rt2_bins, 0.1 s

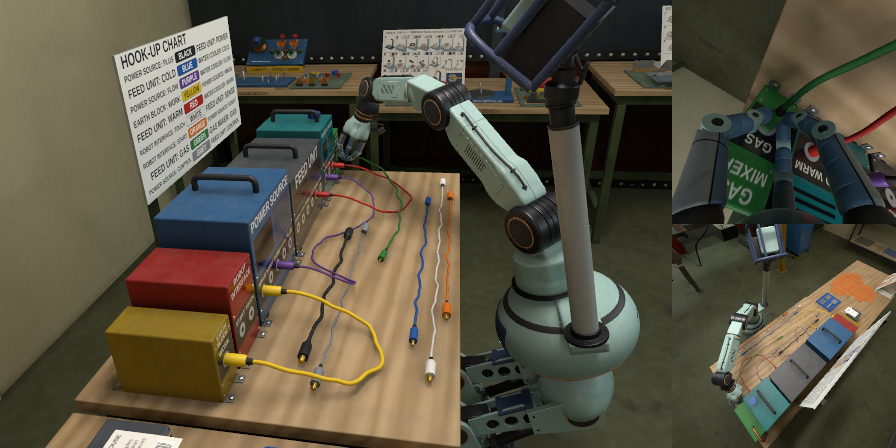R 523 -493 77, 42 -10 -90, 0 99 -11, 6, tips 0 -24 145, 6 2 147, -3 1 147. Base. Camera 200 1225 719, 19 -87 -46, -98 -18 -5

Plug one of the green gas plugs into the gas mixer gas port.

0 128 128 128 128 128 128 204 128 126 129 130 130 130 126 129 130 128 128 128
